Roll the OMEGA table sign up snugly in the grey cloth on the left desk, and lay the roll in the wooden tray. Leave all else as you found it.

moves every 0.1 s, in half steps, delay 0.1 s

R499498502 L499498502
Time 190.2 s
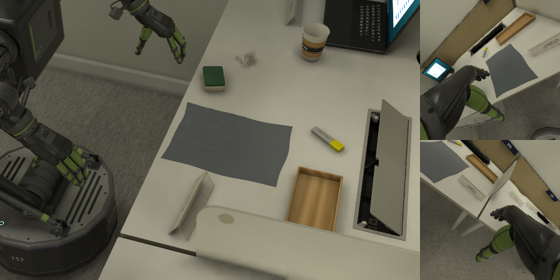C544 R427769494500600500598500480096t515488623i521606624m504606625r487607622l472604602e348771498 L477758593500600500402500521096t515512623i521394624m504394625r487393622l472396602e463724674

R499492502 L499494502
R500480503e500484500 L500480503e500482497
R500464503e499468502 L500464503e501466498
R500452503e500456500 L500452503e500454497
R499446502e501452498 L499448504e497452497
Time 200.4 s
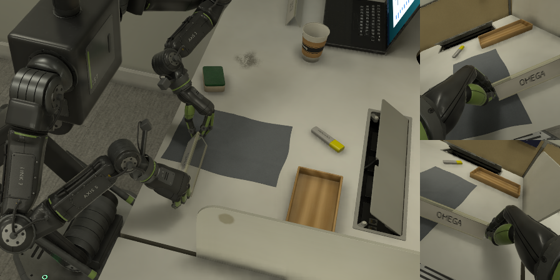C544 R495805514509594533597498478000t513542624i520549625m504548625r488547622l472549609e408793468 L507805566495594466402502520000t515459624i521449625m504451625r488449622l472447609e513749658

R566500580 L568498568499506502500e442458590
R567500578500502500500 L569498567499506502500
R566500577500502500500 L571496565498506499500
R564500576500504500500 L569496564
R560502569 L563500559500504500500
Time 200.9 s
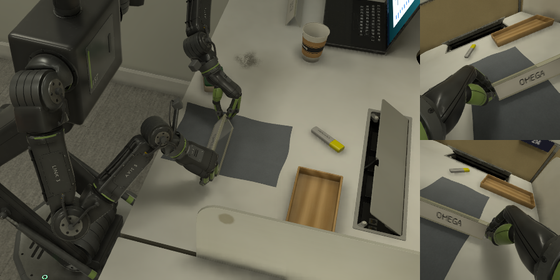C544 R513805535510594533597499474000t513542624i520549625m504548625r488547622l472549609e433802486 L526806586493594466403501524000t515459624i521449625m504451625r488449622l472447609e497739681

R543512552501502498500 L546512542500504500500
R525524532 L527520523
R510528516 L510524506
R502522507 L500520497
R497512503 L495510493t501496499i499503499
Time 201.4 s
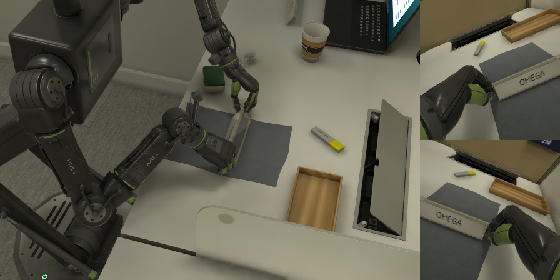C544 R524810546510594533596499472000t513542624i520549625m504548625r488547622l472549609e441803496 L538810597492594466403501525000t515459624i521449625m504451625r488449622l472447609e492738686

L495500493
hold
Li500502500
R498498499t503512496r500501500 L497494497t501497499
R496494489t502503498i501500499m500505500r499507501l498506501 L501492508t500503500i501496500m500494500r499494501l499494501
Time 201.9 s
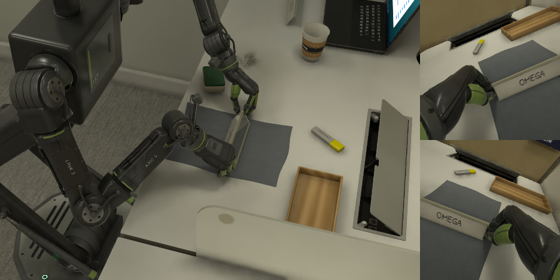C544 R524812546511594533596499472000t513542624i520549625m504548625r488547622l472549609e440803496 L538812597493594466403501525000t515459624i521449626m504450625r488449622l472447609e492739686

R495490478498498499500t502489501i501512502m500515501r499518501l498515501 L506488518500504497500t500513500i501487501m500487501r499486501l499487501e488484511
R504484474494488498500t502482501i501520501m499522501r499521501l501520500 L511482518502512494500t500518501i501480500m500478502r500482501l500482500
R515478479494478495500t501482501i500520501m501517500r501518499l501516500 L519476508504518493500t500516500i500483500m500484500r501488499l501486499
R524474484492472494500i500515498m501510500r501510499l501509499 L523472501505522491500i500488499m500490499r501492499l501490499
R527472486490470494500m501504500l501506499 L524470497506526490500i499496499r500495499
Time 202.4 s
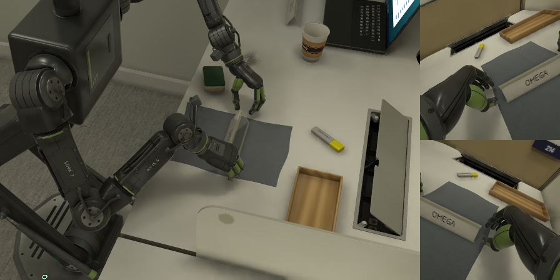C544 R526808541510595530599495484029t515524625i521567627m504570625r487570622l472570610e441801491 L541808600493595469406505535032t514477625i521430627m504430626r488432622l472428609e491735688

R527474489490468494500 L525472495506530490500
R528480492492466494500 L526476491506530490500
R529486493492466494500l500501500 L526484488506530490500
R529492496490466494500 L524492487506532490500e524492478
R528498501490466494500e530470483 L526496485506534490500e522502480
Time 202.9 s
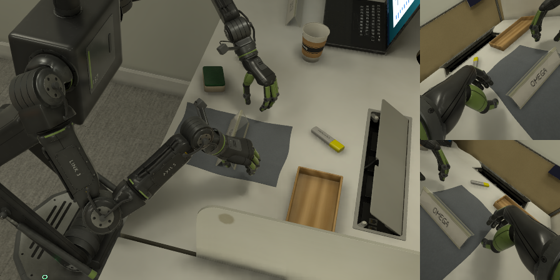C544 R534803539507597524598489516035t515521625i521572625m504572625r488572622l473575609e450794484 L549803598495597476421510560036t515479624i521428625m504428625r487427622l472425609e495729684

R527500502491468495500 L526500485506534490500e525506477
R527502502491468495500e514486496 L526502482506534490500e526510475
R524508502491468495500e527476499 L523506483508534491500
R527504502491468495500 L523504483508534491500
R527506502491468495500 L523506483508534491500
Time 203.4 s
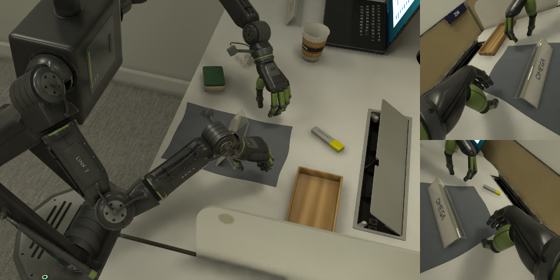C544 R542805539505599516587488547036t515521625i521572625m504572625r488573622l472575609e458787481 L556804594496599483445512583036t515479624i521428625m504428625r487427622l472425609e501731678

R526506504491468495500 L522506480506534490500
R527504502491468495500 L524506481506536490500
R527506502491468495500 L523506483508536491500
R526506504491468495500 L523506483508534491500
R524506502491468495500 L523506483508534491500
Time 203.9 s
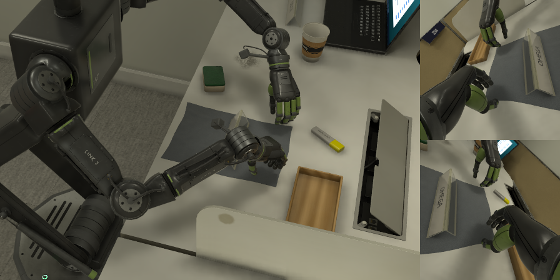C544 R550807540505599509568490572036t515521625i521572625m504572625r488573622l472575609e467780484 L563807589500600490476510597036t515479624i521428625m504428625r487427622l472425609e508738669

R524504502491468495500 L523504483506534490500
R524504502491470495500 L521504481505532491500
R521504502491472495500 L517504483506528492500e526506451
R514502502493478496500 L513504488505522494500
R508500499494486498500 L509500492504514495500
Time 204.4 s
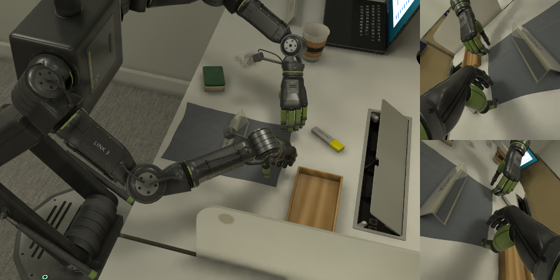C544 R557809541507600502545495589036t515521625i521572625m504572625r488573622l472575609e475773490 L570809585505600495506505600036t515479624i521428625m504428625r487427622l472425609e515742657

R504500498 L501498496501506498500
R500498500500498500500
R497496500 L498498499
hold
hold
